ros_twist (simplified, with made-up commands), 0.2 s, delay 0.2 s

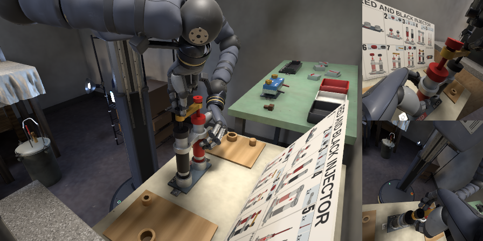R 464 -32 258, 0 0 -100, -98 22 0, 32, tips 15 23 124, 23 70 125, 6 70 126, -10 40 66, -22 39 59. L 426 48 106, 7 -82 -57, -100 -8 0, 30, tips 15 -26 124, 24 -70 125, 5 -71 125, -10 -43 56, -22 -42 51. Base. Camera 883 -253 475, -78 41 -47, 49 87 -6

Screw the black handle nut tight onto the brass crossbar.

right_twist: {linear: {x: 0.000, y: 0.000, z: 0.000}, angular: {x: 0.00, y: 0.00, z: 0.00}}
right_gripper: {position: 0.025}
right_thumb: {thumb_x: 0.001, thumb_y: 0.021, thumb_z: 0.005}
right_index: {index_x: 0.000, index_y: -0.025, index_z: 0.000}
right_middle: {middle_x: 0.000, middle_y: -0.030, middle_z: 0.000}
right_ring: {ring_x: 0.000, ring_y: 0.000, ring_z: 0.000}
right_little: {little_x: 0.000, little_y: 0.000, little_z: 0.000}
left_twist: {linear: {x: 0.000, y: 0.000, z: 0.000}, angular: {x: 0.00, y: 0.00, z: 0.00}}
left_gripper: {position: 0.015}
left_thumb: {thumb_x: 0.000, thumb_y: 0.000, thumb_z: 0.000}
left_index: {index_x: 0.000, index_y: 0.000, index_z: 0.000}
left_middle: {middle_x: 0.000, middle_y: 0.000, middle_z: 0.000}
left_ring: {ring_x: 0.000, ring_y: 0.000, ring_z: 0.000}
left_little: {little_x: 0.000, little_y: 0.000, little_z: 0.000}
cmd_vel: {linear: {x: 0.000, y: 0.000}, angular: {z: 0.00}}
